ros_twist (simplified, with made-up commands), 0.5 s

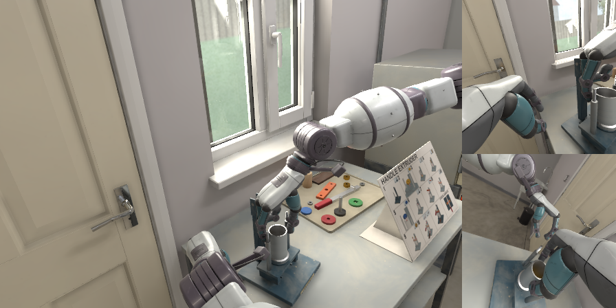R 717 -286 141, 2 2 -100, 76 64 3, 31, tips 22 22 153, 22 94 155, 9 53 89. L 833 -164 116, 0 -48 -88, -79 54 -30, 20, tips 22 -38 153, 30 -78 154, 6 -78 155. Base. Camera 575 329 663, 34 -84 -42, -94 -33 -9

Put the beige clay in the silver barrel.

right_twist: {linear: {x: 0.000, y: 0.000, z: 0.008}, angular: {x: 0.00, y: 0.00, z: 0.00}}
right_gripper: {position: 0.031}
right_thumb: {thumb_x: 0.000, thumb_y: 0.000, thumb_z: 0.000}
right_index: {index_x: 0.000, index_y: 0.000, index_z: 0.000}
right_middle: {middle_x: 0.000, middle_y: 0.001, middle_z: 0.005}
left_twist: {linear: {x: 0.000, y: 0.000, z: 0.000}, angular: {x: 0.00, y: 0.00, z: 0.00}}
left_gripper: {position: 0.020}
left_thumb: {thumb_x: 0.000, thumb_y: 0.000, thumb_z: 0.000}
left_index: {index_x: 0.000, index_y: 0.000, index_z: 0.000}
left_middle: {middle_x: 0.000, middle_y: 0.000, middle_z: 0.000}
cmd_vel: {linear: {x: 0.000, y: 0.000}, angular: {z: 0.000}}
